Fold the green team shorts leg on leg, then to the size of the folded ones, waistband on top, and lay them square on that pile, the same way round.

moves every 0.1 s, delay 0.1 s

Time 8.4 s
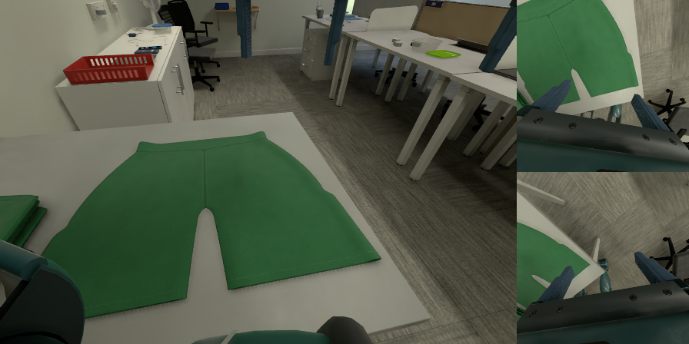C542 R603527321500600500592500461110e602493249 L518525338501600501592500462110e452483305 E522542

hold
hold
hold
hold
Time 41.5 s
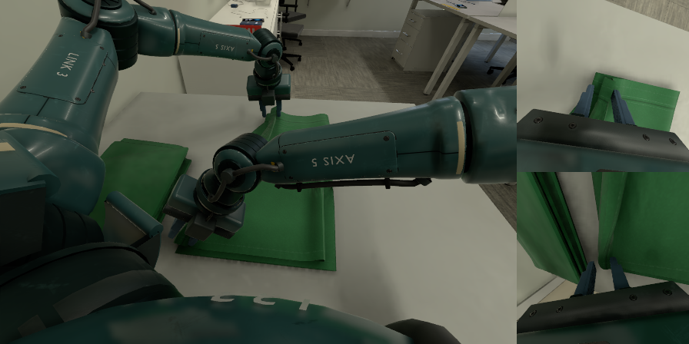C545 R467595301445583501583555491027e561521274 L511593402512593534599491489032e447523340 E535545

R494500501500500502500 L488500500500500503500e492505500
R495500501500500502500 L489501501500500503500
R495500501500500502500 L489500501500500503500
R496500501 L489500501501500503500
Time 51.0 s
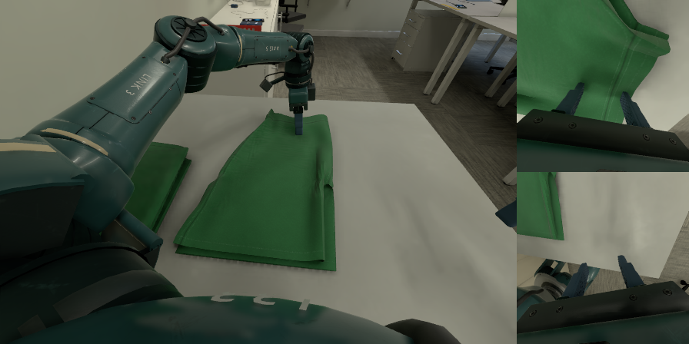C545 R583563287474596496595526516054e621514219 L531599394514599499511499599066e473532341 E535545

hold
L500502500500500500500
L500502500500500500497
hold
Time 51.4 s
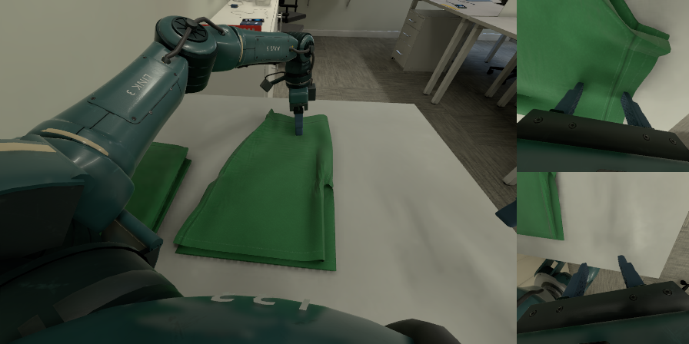C545 R583563287474596496595526516054e621514219 L531599394514599499511499599068e474532341 E535545

hold
L500504499
hold
L500504499
L500505500499500500503
hold
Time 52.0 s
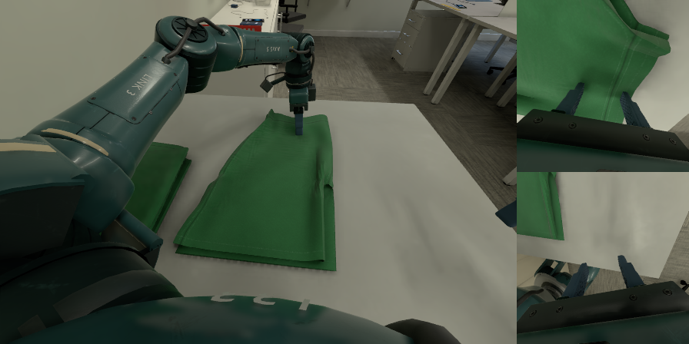C545 R583563287474596496595526516054e621514219 L531599394514599499510499599066e474532341 E535545

hold
hold
L499505499499500500490
hold
hold
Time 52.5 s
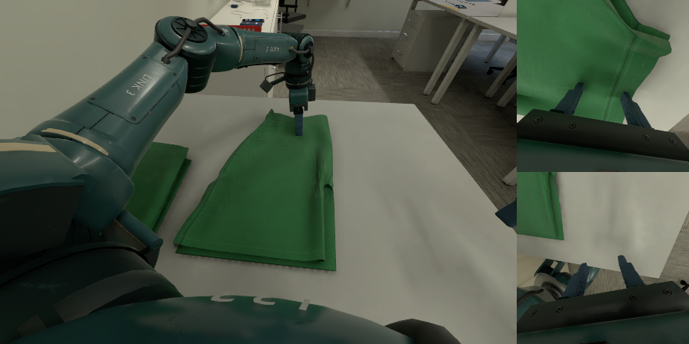C545 R583563287474596496595526516054e621514219 L531599394514599499510499599064e474532341 E535545

L500505499
L500506499499500501490
L500506499499500501490
hold
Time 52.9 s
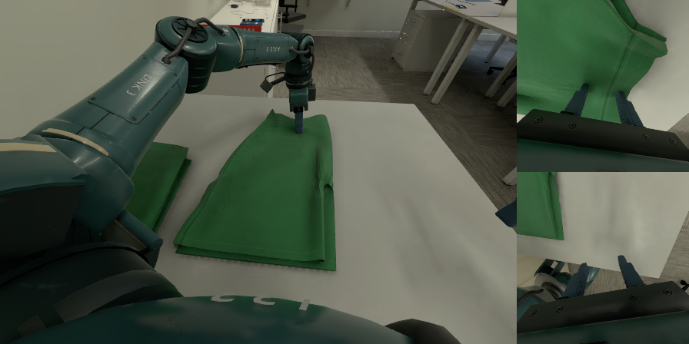C545 R583563287474596496595526516054e621514219 L531599395514599500510499599049e474532341 E535545

L499505498
L499505498499501500491
hold
L499506499
hold
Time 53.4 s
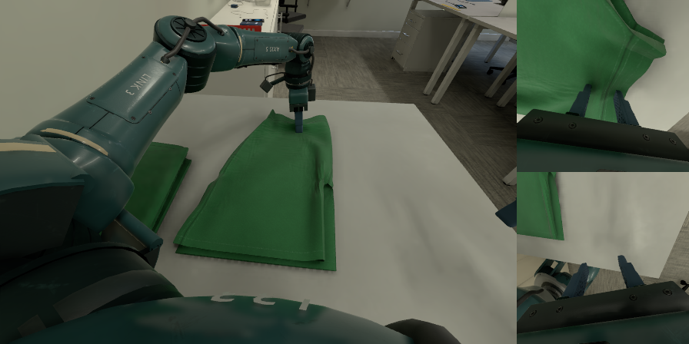C545 R583563287474596496595526516054e621514219 L531599394514599500511499599041e473532341 E535545

L500506499498500501490
L500506499498500501490
L499506498499500500490
L499506498
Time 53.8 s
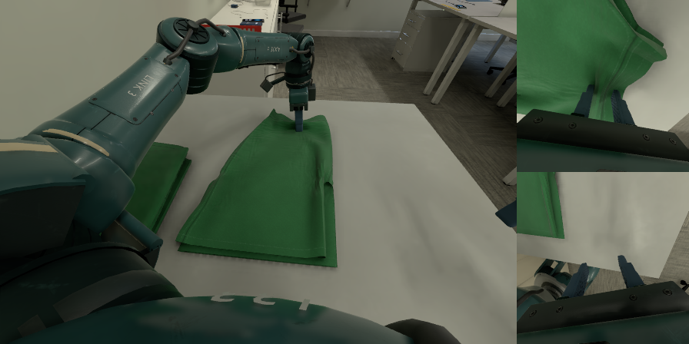C545 R583563287474596496595526516054e621514219 L531599395514599499511499599028e474532341 E535545

hold
hold
L499505499499500501490
hold
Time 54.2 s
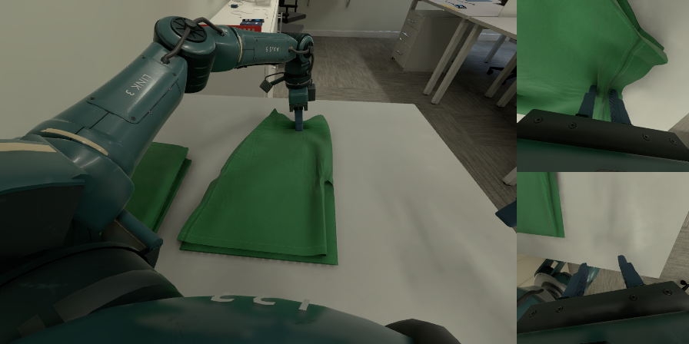C545 R583563287474596496595526516054e621514219 L531599394514599499511499599021e473532341 E535545

hold
hold
L500506500499500500491
L500506500499500500491
L499506499499500501494
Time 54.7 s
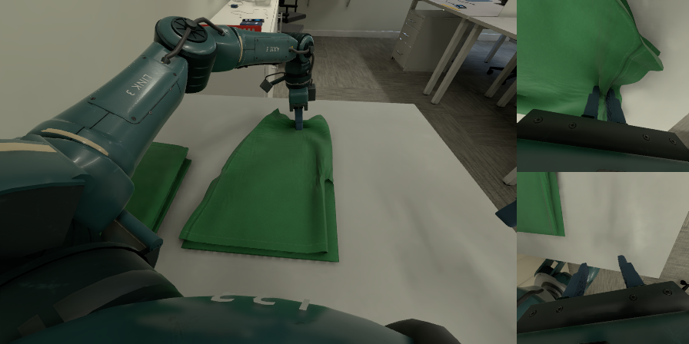C545 R583563287474596496595526516054e621514219 L531599394514599499511499599012e474532341 E535545

L499506499499500501494
L499506500499500501495
L499506500499500501495
L498506499500500500495
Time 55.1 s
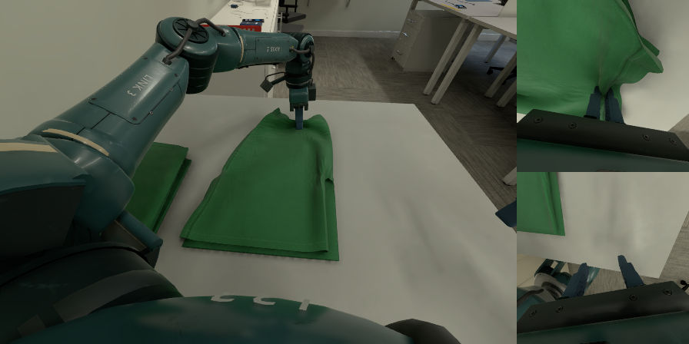C545 R583563287474596496595526516054e621514219 L532599394514599499511500599009e474532341 E535545

hold
hold
L499506500
hold
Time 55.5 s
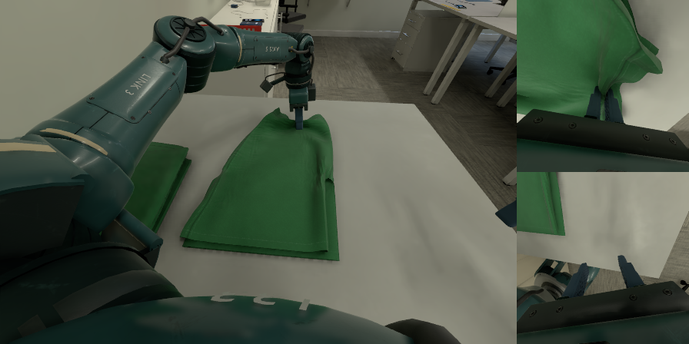C545 R583563287474596496595526516054e621514219 L532599394515599500511499599008e473532341 E535545

L499506500499500501500
hold
hold
hold
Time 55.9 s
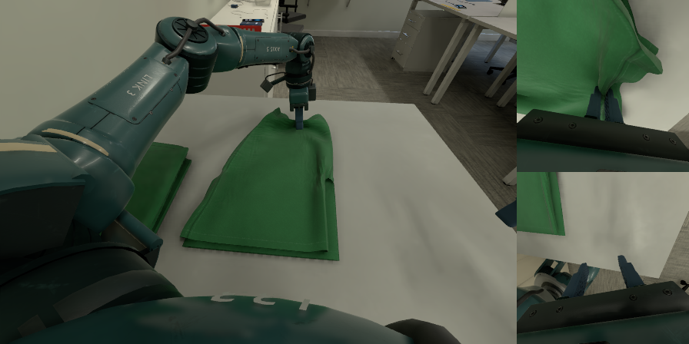C545 R583563287474596496595526516054e621514219 L532599394514599499511499599008e474532341 E535545

hold
L499497500
L498493499
L498489498
R500500500 L499485497
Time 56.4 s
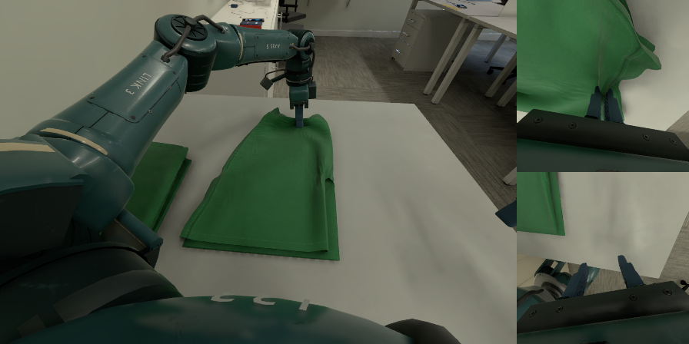C545 R583563287474596496595526516054e621514218 L531598394514599499511500599007e473531340 E535545

L500481497499499500500
L499479496
L499478495
L499477494
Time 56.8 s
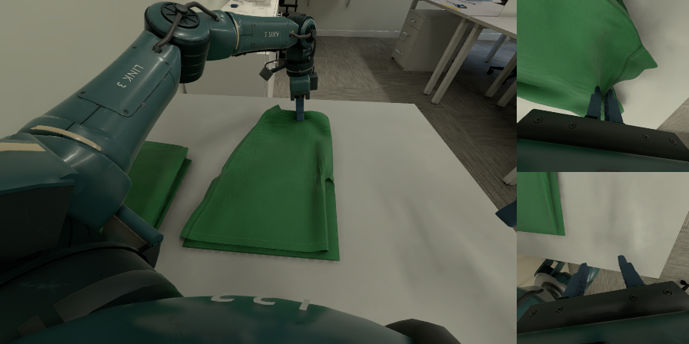C545 R583563287474596496595526516054e621514218 L531590392514599498510501600007e472527340 E535545

L499477492
L498476490500500501500
L498476488
L498476486
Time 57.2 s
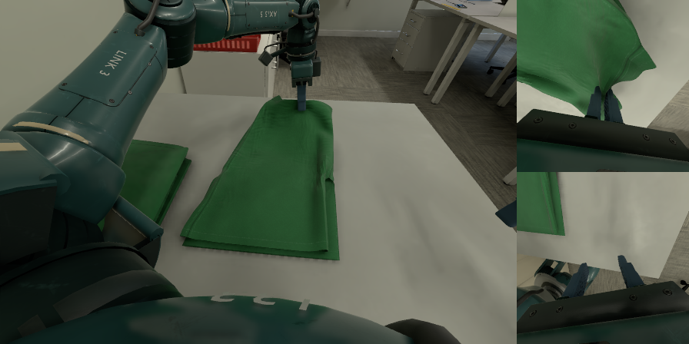C545 R583563287474596496595526516054e621514218 L530580389513599498510501600007e468521339 E535545

L498477484
L497477482
L497479480
L497480479e487484494
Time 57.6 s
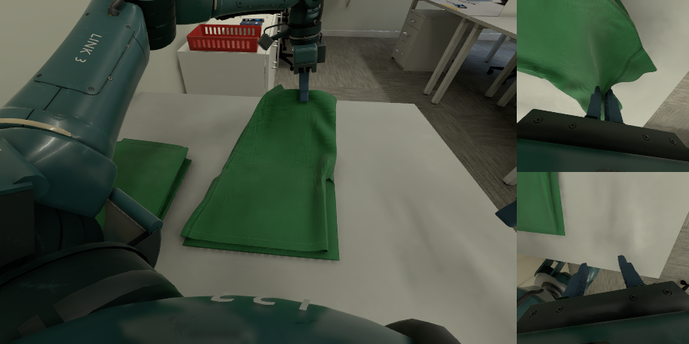C545 R583563287474596496595526516054e621514218 L529570382513599498510500600007e463514338 E535545

L497481478e488484494
L497482477
L497484476
L497486475
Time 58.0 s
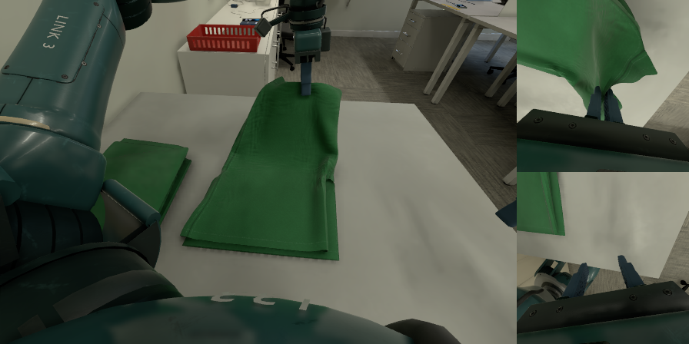C545 R583563287474596496595526516054e621514219 L528562373513599498510500600007e456508336 E535545

L497487475
L497489475
L497491476
L497493477
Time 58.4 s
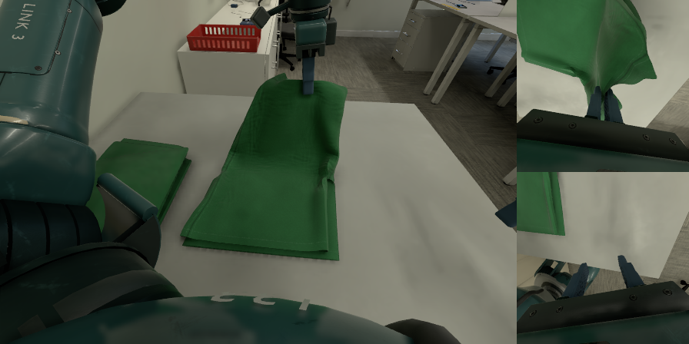C545 R583563287474596496595526516054e621514219 L527556362514599498510500600007e451504333 E535545

L497494477
L497496478
L497496480e494493495
L497497482
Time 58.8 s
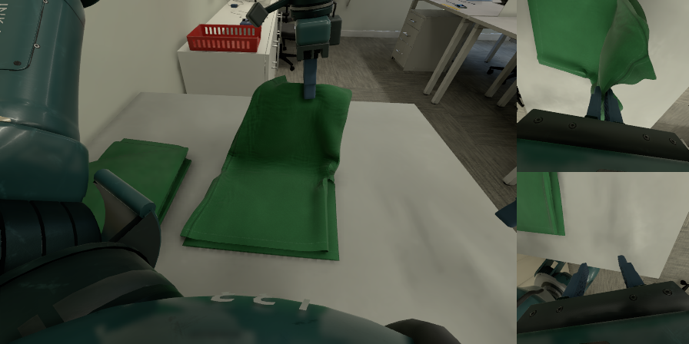C545 R583563287474596496595526516054e621514218 L526553352514599498510500600007e447502332 E535545

L498498483
L498499486
L499499492
hold
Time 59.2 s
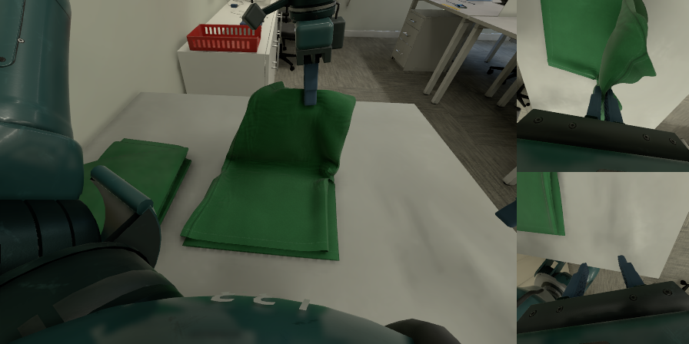C545 R583563287474596496595526516054e621514218 L525553345514599498510501599007e444500330 E535545

hold
hold
L500500500500500501500
hold
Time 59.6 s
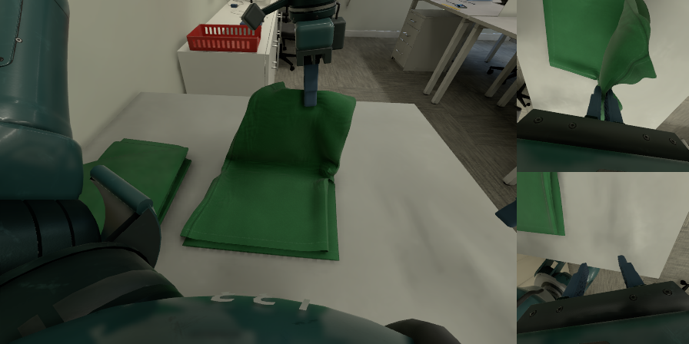C545 R583563287474596496595526516054e621514218 L525552344514599498510501599007e444500330 E535545

hold
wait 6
L500499499
L499500494
L499500488
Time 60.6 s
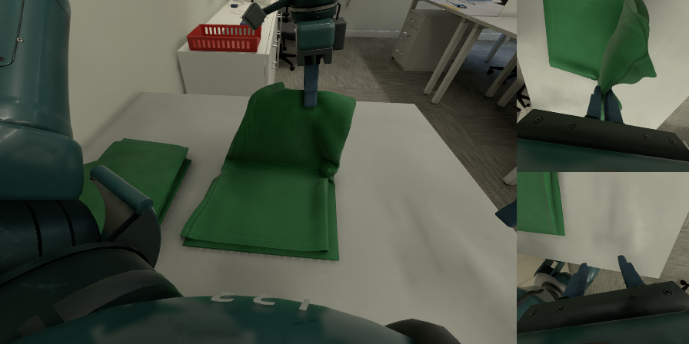C545 R583563287474596496595526516054e621514218 L525553344513599498510501599007e444500330 E535545

L499499485501500500500
L499499484
L498500482501501500500
L498500481501501500500
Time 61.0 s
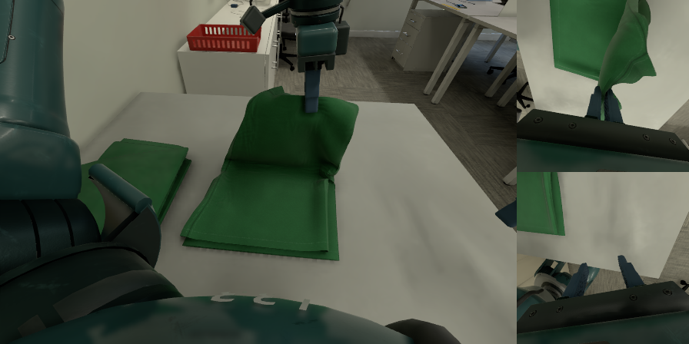C545 R583563287474596496595526516054e621514219 L524553338513599499510500599007e443499329 E535545

L498500479501500499500
L497501478501500500500
L497504478501500500500e497494495
L497508477501500500500e498494495
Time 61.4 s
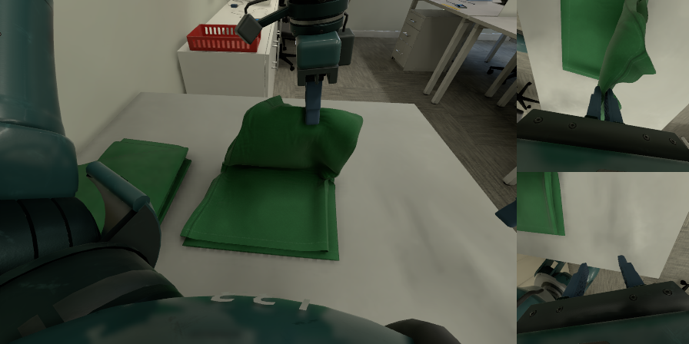C545 R583563287474596496595526516054e621514219 L523553329514599501511498599007e441498328 E535545

L497510477501500500500
R500500500 L497511477501500500500
L497512477501500500500
L497513477501500500500
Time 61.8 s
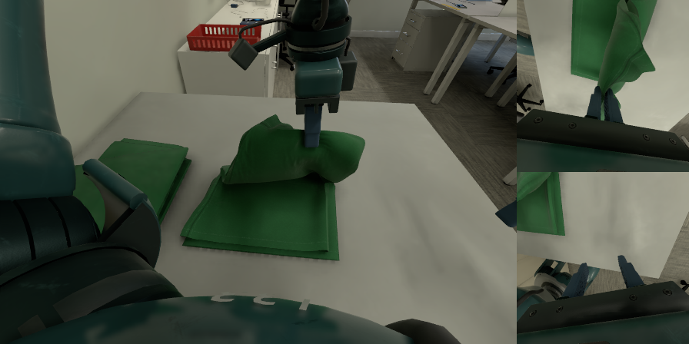C545 R583563287474596496595526516054e621514218 L522557319514599503511496599007e441496326 E535545

L497515478501500500500
L497516480502500500500
L497517481
L497518481501500500500e509494497
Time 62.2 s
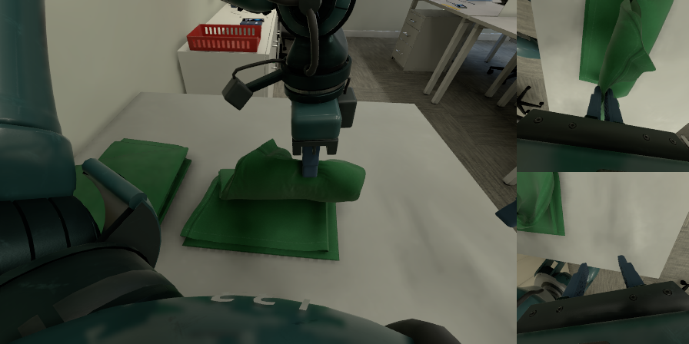C545 R583563287474596496595526516054e621514218 L521563309514599505511494599007e443494326 E535545

L498519483501500500500
L498520484502500500500
L498521486
L498521487501500500500
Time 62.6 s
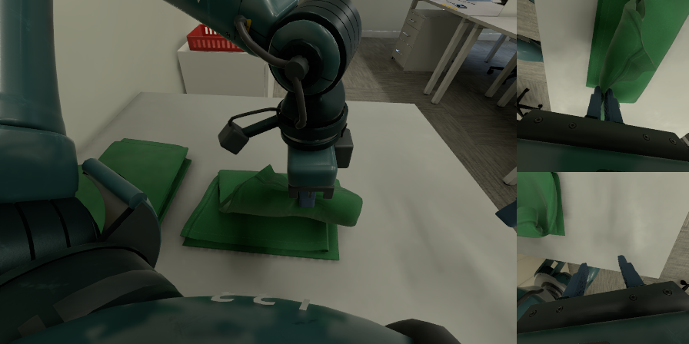C545 R583563287474596496595526516054e621514218 L520572301514599507511491599007e448492325 E535545

L498521489501500500500
L498521490501500500500
L499519493502500499500
L499518496
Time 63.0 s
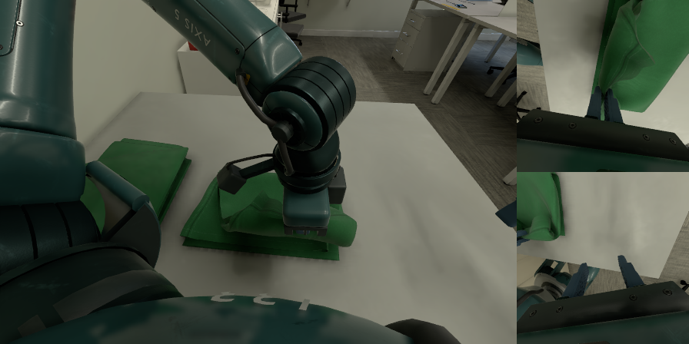C545 R583563287474596496595526516054e621514218 L519581296514599508511490599007e455492326 E535545

L499516498501500500500e514500500
L499515499
L500513499501500500500
L500512499501500500500
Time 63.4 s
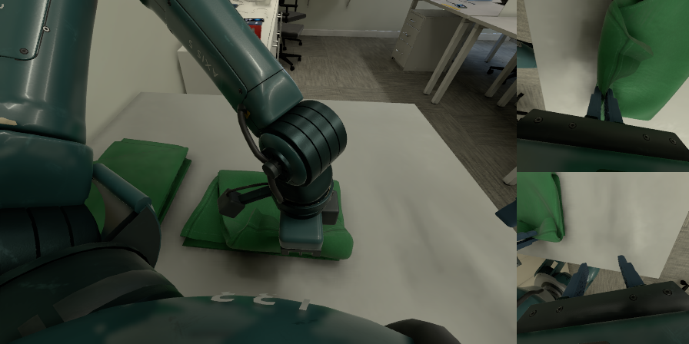C545 R583563287474596496595526516054e621514219 L519589295515598510511488599007e461492326 E535545

L499510500502500500500
L499508500
L500505500
hold
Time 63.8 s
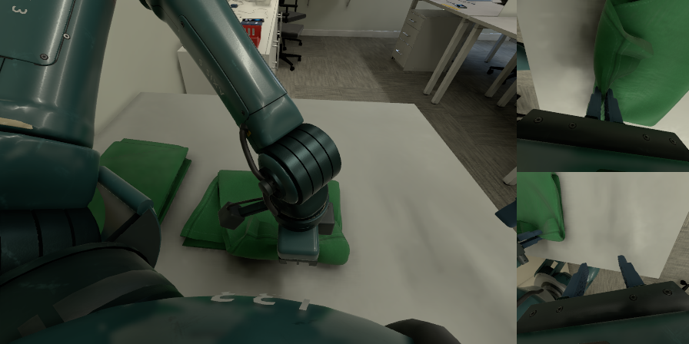C545 R583563287474596496595526516054e621514219 L519593295515598512511487598007e465494327 E535545

hold
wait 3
L499500501
hold
hold
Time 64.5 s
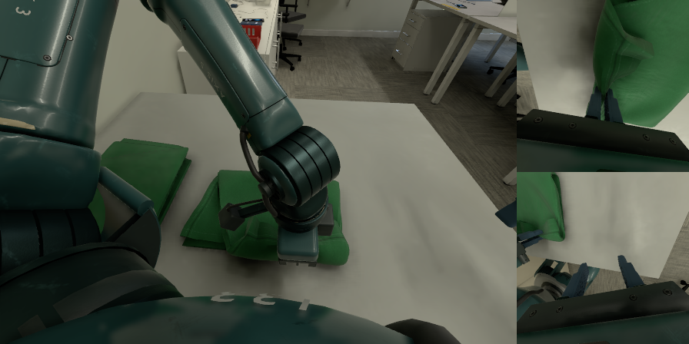C545 R583563287474596496595526516054e621514219 L519594295515598512511487598007e465494327 E535545

hold
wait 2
L501501500498500500500
L502501500496500500500
L502501500494499500500
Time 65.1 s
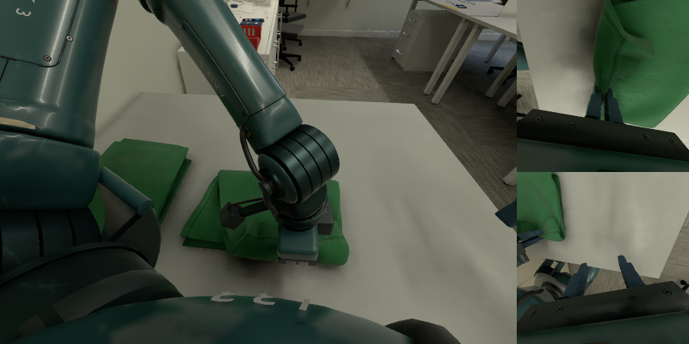C545 R583563287474596496595526516054e621514219 L519594295515598511511488599007e465494327 E535545

L502501500493499500500
L502501500494500500500
L502501499495500500540
L501501499497500500540
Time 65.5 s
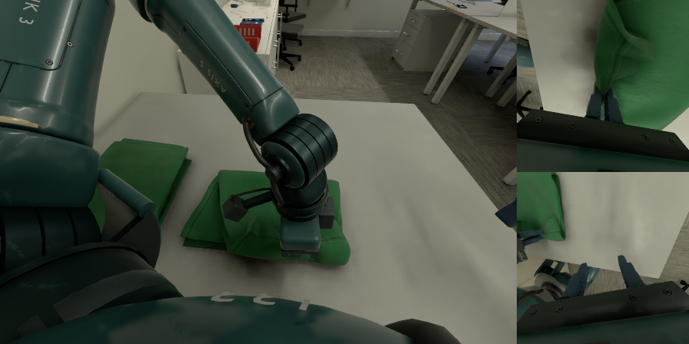C545 R583563287474596496595526516054e621514218 L520594295514599501510497599007e461498330 E535545

L500501500498500500540
L500500500500500500540
L500500500500500500540
L500500500500500500540
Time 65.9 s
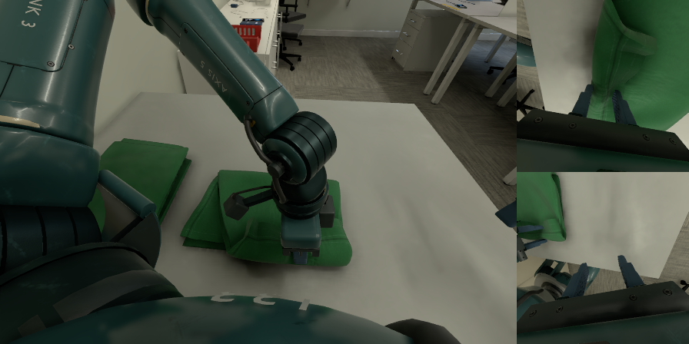C545 R583563287474596496595526516054e621514218 L520594295514599499510500599036e460499331 E535545

L500500500500500500540
L500500500500500500540
L500500500500500500540
L500500500500500500532
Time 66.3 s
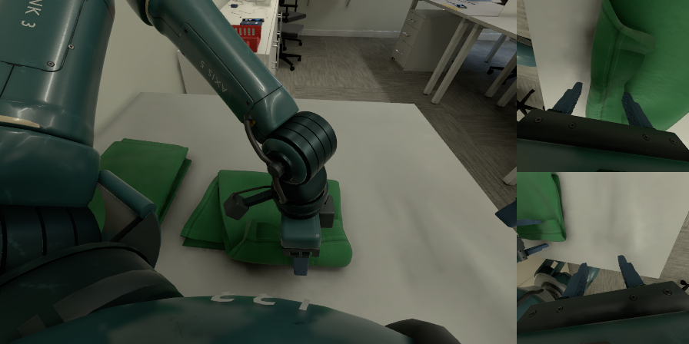C545 R583563287474596496595526516054e621514219 L520594295514599499510500599077e460499331 E535545

hold
hold
hold
hold
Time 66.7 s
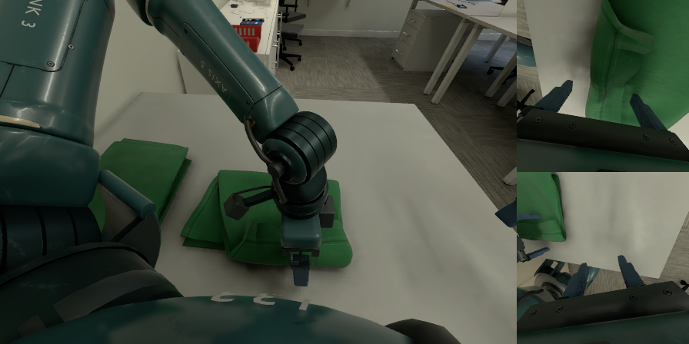C545 R583563287474596496595526516054e621514218 L520594295514599499510500599104e460499331 E535545

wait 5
L500501500499500501500
L500502499498500501500
L500502499498500500500
L500501499498500500500e499500500
L500501498497500501500
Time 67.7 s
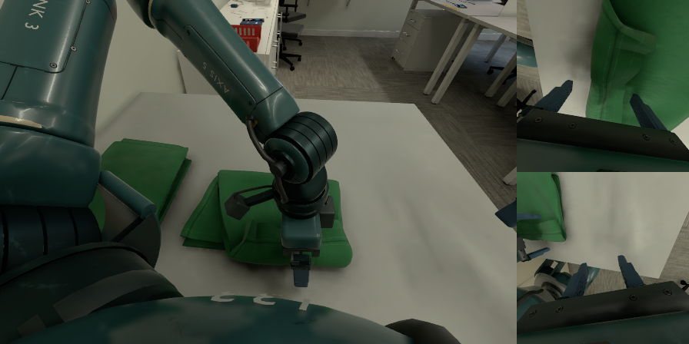C545 R583563287474596496595526516054e621514218 L520595294514599497510502599104e460500331 E535545

L500501497497500501500
L500501497497500500500
L499500496496500500496
L499499496496500500500
